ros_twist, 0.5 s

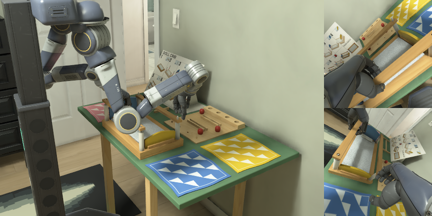R 423 -229 211, 0 0 -100, 17 99 0, 46, tips 15 16 124, 21 77 126, 4 77 125, -13 77 121, -28 80 109. L 264 33 149, -2 0 -100, -100 2 2, 21, tips 15 -27 124, 21 -64 125, 4 -63 125, -13 -60 122, -28 -60 109. Base. Camera -229 -1321 783, 42 82 -40, 89 -46 0

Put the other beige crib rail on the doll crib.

right_twist: {linear: {x: 0.000, y: 0.000, z: 0.000}, angular: {x: 0.00, y: 0.00, z: 0.00}}
right_gripper: {position: 0.046}
right_thumb: {thumb_x: 0.000, thumb_y: 0.000, thumb_z: 0.000}
right_index: {index_x: 0.000, index_y: 0.000, index_z: 0.000}
right_middle: {middle_x: 0.000, middle_y: 0.000, middle_z: 0.000}
right_ring: {ring_x: 0.000, ring_y: 0.000, ring_z: 0.000}
right_little: {little_x: 0.000, little_y: 0.000, little_z: 0.000}
left_twist: {linear: {x: 0.001, y: 0.002, z: -0.016}, angular: {x: 0.00, y: 0.00, z: 0.00}}
left_gripper: {position: 0.006}
left_thumb: {thumb_x: 0.000, thumb_y: 0.000, thumb_z: 0.000}
left_index: {index_x: 0.000, index_y: 0.000, index_z: 0.000}
left_middle: {middle_x: 0.000, middle_y: 0.000, middle_z: 0.000}
left_ring: {ring_x: 0.000, ring_y: 0.000, ring_z: 0.000}
left_little: {little_x: 0.000, little_y: 0.000, little_z: 0.000}
cmd_vel: {linear: {x: 0.000, y: 0.000}, angular: {z: 0.000}}
